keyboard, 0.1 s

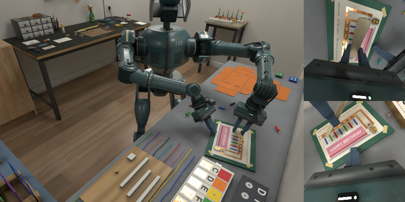R 295 612 656, 48 73 -49, -71 1 -70, 0. L 384 570 616, -18 98 0, -89 -16 43, 23. Base. Camera 635, 2 57 82, 100 -3 0

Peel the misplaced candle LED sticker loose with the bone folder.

L> e2 x23
